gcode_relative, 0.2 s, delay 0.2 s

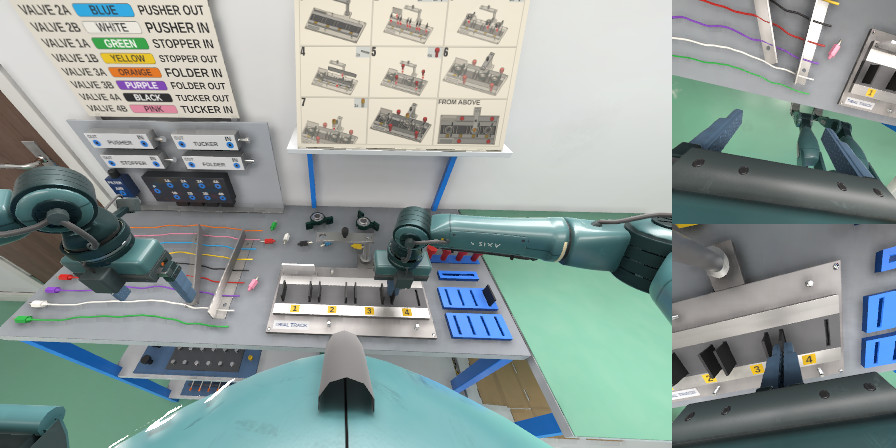R 413 -125 56, 0 0 -100, 0 -100 0, 3. L 314 326 187, 0 0 -100, 0 -100 0, 110. Base. Head 2 44. Camera 111 2 564, 72 2 -70, 3 -100 0

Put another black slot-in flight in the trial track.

T1 G91 G1 X0.1 Y-0.2 Z-1.5 A0.0 B0.0 C0.0 S0.0
